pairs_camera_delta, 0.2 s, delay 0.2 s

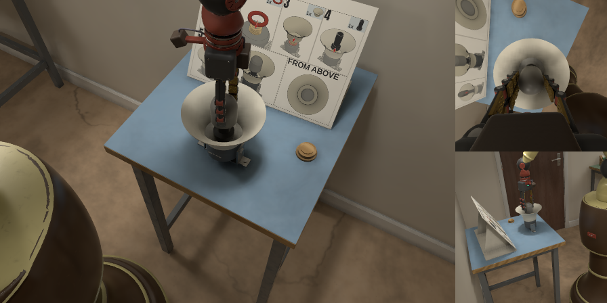R -7 -94 821, 0 56 83, -17 82 -55, 56. Camera 795, 1 -56 -83

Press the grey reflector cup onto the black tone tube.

position x=-2 y=+7 z=+10 rotation rx=-0.1 ry=+0.0 rz=+0.1 grip=-24
